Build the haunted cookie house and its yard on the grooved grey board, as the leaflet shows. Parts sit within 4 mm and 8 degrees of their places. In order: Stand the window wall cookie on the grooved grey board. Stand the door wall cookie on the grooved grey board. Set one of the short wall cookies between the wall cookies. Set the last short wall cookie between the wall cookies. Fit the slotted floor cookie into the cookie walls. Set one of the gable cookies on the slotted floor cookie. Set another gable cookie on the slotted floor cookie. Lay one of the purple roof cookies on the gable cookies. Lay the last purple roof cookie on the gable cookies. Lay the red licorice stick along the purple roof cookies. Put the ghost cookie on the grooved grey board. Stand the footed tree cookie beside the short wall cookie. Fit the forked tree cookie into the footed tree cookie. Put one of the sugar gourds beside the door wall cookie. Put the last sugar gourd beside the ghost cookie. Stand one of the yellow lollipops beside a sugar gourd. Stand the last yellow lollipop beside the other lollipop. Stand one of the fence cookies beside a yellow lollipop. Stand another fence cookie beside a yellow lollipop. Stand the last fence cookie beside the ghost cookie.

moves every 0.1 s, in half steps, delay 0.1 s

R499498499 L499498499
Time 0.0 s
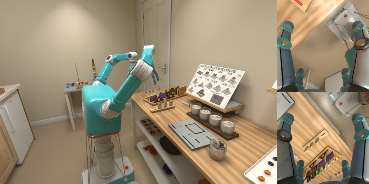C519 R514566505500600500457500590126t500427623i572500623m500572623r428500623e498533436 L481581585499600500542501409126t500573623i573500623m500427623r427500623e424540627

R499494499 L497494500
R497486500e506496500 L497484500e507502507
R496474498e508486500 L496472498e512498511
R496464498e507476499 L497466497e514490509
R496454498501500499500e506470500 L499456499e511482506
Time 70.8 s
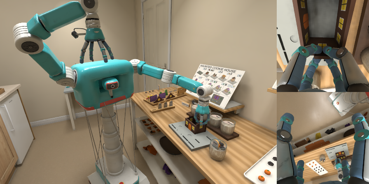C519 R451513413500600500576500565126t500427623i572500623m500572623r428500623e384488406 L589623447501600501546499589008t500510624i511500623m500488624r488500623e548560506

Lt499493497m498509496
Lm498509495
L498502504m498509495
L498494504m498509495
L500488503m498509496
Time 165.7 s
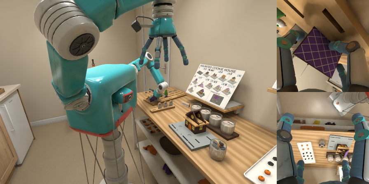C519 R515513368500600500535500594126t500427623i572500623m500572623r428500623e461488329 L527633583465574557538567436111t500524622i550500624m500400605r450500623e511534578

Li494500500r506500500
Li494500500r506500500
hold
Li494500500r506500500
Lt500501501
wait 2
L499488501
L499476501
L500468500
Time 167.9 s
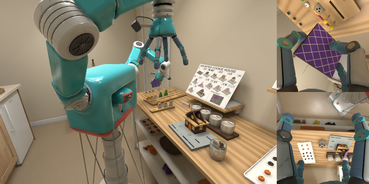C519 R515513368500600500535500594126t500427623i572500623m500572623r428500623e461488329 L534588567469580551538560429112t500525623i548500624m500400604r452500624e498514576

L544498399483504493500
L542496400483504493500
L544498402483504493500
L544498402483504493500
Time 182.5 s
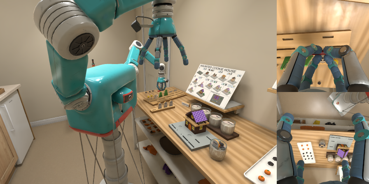C519 R515513368500600500535500594126t500427623i572500623m500572623r428500623e460488329 L548608571499600500469500405009t500511621i511500622m500488622r488500622e493511575

L562486407499504499500
L558486405500504500500
L553486404500506500500
L551486401t500496499
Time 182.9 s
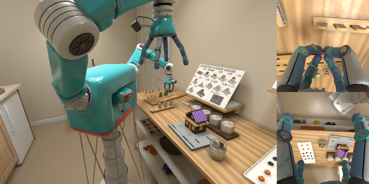C519 R515513368500600500535500594126t500427623i572500623m500572623r428500623e460488329 L562606551500600500465500406009t500511621i511500622m500488622r488500622e505520576

L547486399497504500500
L544486399497506500500
L540486397
L536484393500504500500
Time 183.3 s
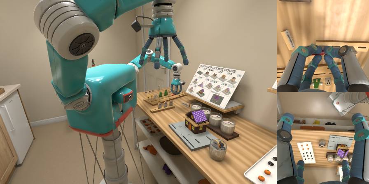C519 R515513368500600500535500594126t500427623i572500623m500572623r428500623e460488329 L572604529500600500462499408010t500511622i511500622m500488622r488500622e520532572

L531484394500506500500e575542455
L527486392499506499500e574536445
L523488391499504499500e570528437
L520488391500504500500e571526426
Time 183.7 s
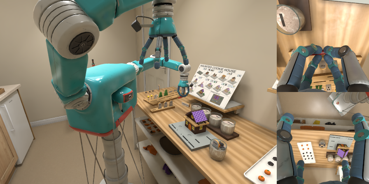C519 R515513368500600500535500594126t500427623i572500623m500572623r428500623e460488329 L579601506500600499458499409010t500511622i511500622m500488622r488500622e536540561

L517484390500506500500e565526423
L513486389
L507488389499504499500
L506488390499506499500
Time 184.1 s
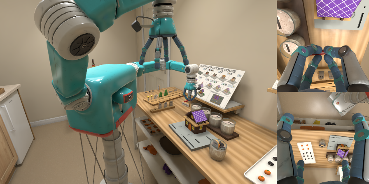C519 R516513368500600500534500594126t500427623i572500623m500572623r428500623e461488329 L583599482500600500455500411010t500511622i511500622m500488622r488500622e549545543

L504492394500506500500
L504502402500504500500
L501518438
L499528474
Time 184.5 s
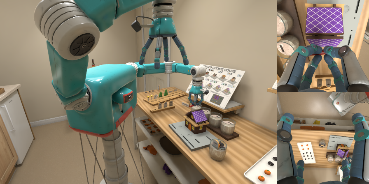C519 R516513367500600500534500594126t500427623i572500623m500572623r428500623e461488329 L584599460500600500452500412010t500511622i511500622m500488622r488500622e555548526

L499522496
hold
hold
hold
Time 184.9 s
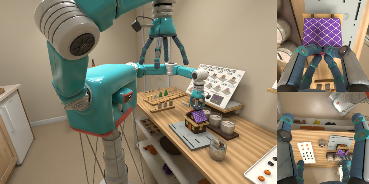C519 R516513368500600500534500594126t500427623i572500623m500572623r428500623e461488329 L584603459500600500452500412010t500511622i511500622m500488622r488500622e556549525

L499502501t500495497m501510495r508500496
L500506503
L500506503
L499504501t500495497r509500495
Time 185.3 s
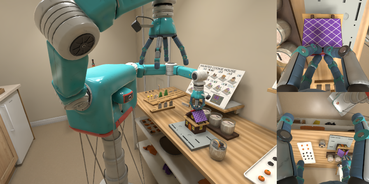C519 R516513368500600500534500594126t500427623i572500623m500572623r428500623e461488329 L585604459500600500452500412009t500511622i511500622m500488622r488500622e555550526

L499502501
hold
hold
hold
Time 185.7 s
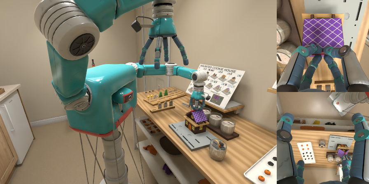C519 R516513368500600500535500594126t500427623i572500623m500572623r428500623e461488329 L585605459500600500452500412009t500511622i511500622m500488622r488500622e555550526

hold
Lt500497498i493500496m500507496r506500496
Lt500503500i500500499m500500499r500500499
Lt500507502i507500501m500494501r494500501
Lt500508502i508500501m500493501r493500502
